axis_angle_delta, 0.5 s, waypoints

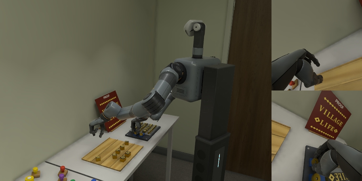R 405 178 839, 1 1 -100, 100 -5 1, 14, tips 15 30 123, 25 61 124, 6 60 124, -14 43 57. L 366 531 933, 3 1 -100, -79 -61 -3, 16, tips 16 -24 123, 25 -68 125, 6 -44 75, -13 -40 66. Base. Camera -854 1256 1613, 73 -62 -27, -64 -77 2

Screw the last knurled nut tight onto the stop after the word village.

right position: -0.1 0.0 0.1; gripper: 0.0; thumb: 0.3 1.1 -0.3; index: -0.1 -0.6 -0.2; middle: 0.0 -0.6 -0.3; ring: 0.0 0.0 0.0
left position: -0.1 0.0 0.0; gripper: 1.6; thumb: 0.0 0.0 0.0; index: 0.0 0.0 0.0; middle: 0.0 0.0 0.0; ring: 0.0 0.0 0.0
base: 0.0 0.0 0.0
